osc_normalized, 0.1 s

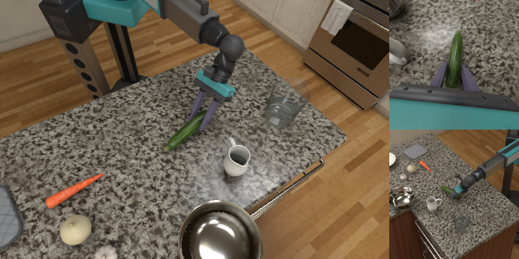R 571 -516 28, -21 -51 -83, -88 47 -7, 43. Camera 688 -953 683, -15 52 -84, 95 31 2

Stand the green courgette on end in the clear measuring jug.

[-0.003, 0.005, 0.047, 0.024, -0.096, 0.009, 0.49]
